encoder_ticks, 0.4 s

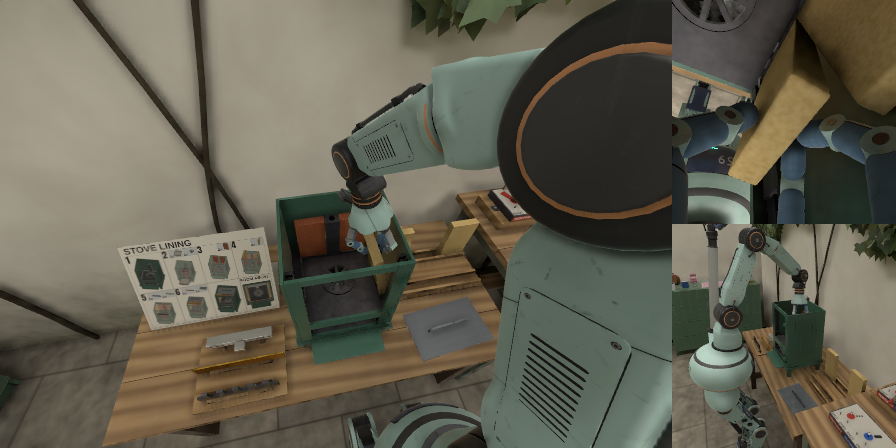R joints -12 12 112 -14 58 111, 388 35 374, -10 -21 -97, 0 -98 21, 25, tips 0 -29 146, 10 13 141, -9 13 141. Torso joints 287. Base. Head -10 49. Camera 48 196 875, 64 -12 -76, -18 -98 0
1911,2184,3320,1885,2713,3314,25,0,-29,146,10,13,141,-9,13,141,287,0,0,2048,1929,2607

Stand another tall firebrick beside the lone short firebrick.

1883,2183,3325,1831,2721,3372,26,0,-29,146,11,14,142,-10,14,141,287,0,0,2048,1928,2606
